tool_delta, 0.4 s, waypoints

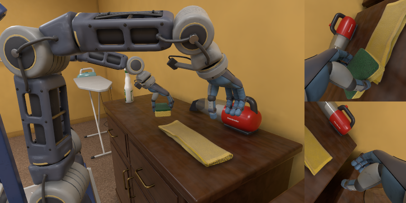R 164 156 411, 0 100 0, 89 0 46, 40, tips 13 13 105, 18 66 106, 3 66 105, -10 66 102. L 30 246 725, -1 100 0, -100 -1 -5, 52, tips 13 -7 105, 17 -72 105, 3 -72 105, -11 -68 102. Camera 348, -1 28 96, 100 5 0

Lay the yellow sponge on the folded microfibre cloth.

R500500500500500500501t500500500i500501500m500501500r500500500 L578437506500500471485t499496500i500502500m500501500r500503500
